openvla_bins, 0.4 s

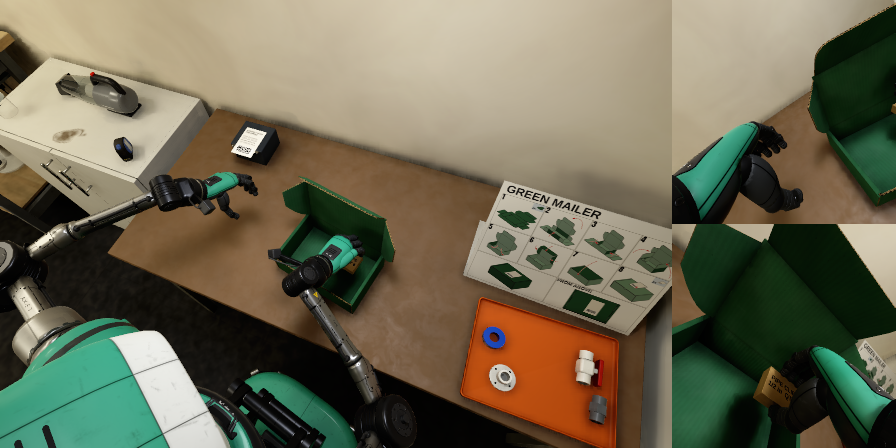R 20 86 989, 28 32 91, 52 -84 14, 44, tips 15 18 124, 21 77 125, 4 77 125, -13 73 122, -28 72 109. L -244 -55 1001, 31 47 83, -52 81 -26, 63, tips 15 -8 124, 21 -86 125, 4 -86 125, -13 -86 122, -27 -88 109. Base. Camera 1027, -7 -48 -87

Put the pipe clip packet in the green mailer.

133 132 143 128 128 128 78 127 128 128 128 128 128 128 128 128 128 128 128 128 128 128 128 128 128 128 128 128 167 128 128 128 128 128 128 128 128 128 128 128 128 128 128 128 128 128 128
